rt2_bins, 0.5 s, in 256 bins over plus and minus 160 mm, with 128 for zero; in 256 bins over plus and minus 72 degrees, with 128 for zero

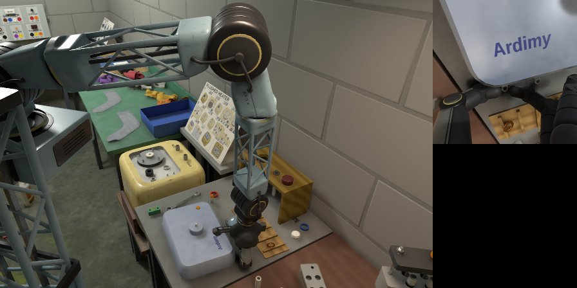R 275 -566 6, 14 5 -99, 93 33 15, 12, tips 0 -19 157, 30 123 159, 0 17 160, -30 118 163. Camera -456 -643 878, 83 19 -52, 23 -97 0

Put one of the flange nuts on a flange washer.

0 128 128 127 128 128 128 251 128 130 127 128 125 131 128 123 126 128 126 130
